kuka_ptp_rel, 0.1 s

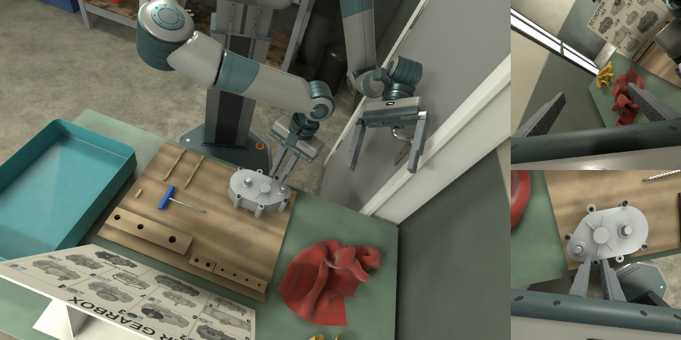R joints 76 -1 -101 84 -109 84 130, 553 106 80, 9 -10 -99, -65 -76 2, 20. L joints 8 27 4 128 38 -64 132, 643 289 268, 88 -32 -36, -48 -55 -68, 128. Torso joints 813. Base. Camera 1041 -103 757, -58 17 -79, 4 98 18

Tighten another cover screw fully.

R: PTP_REL {A1 1.23, A2 0.58, A3 0.31, A4 1.87, A5 0.28, A6 0.44, A7 -1.54}
